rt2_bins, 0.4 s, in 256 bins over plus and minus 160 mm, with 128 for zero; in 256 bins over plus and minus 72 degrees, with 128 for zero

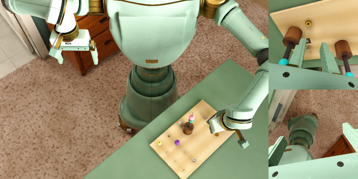R 407 -244 350, 0 0 -100, 0 -100 0, 110. L 514 257 85, -26 -9 -96, 30 -95 1, 28. Camera 945 11 1020, -53 -7 -84, -6 100 -5

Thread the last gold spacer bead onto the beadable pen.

0 128 128 128 128 128 128 0 126 140 105 127 132 124 189
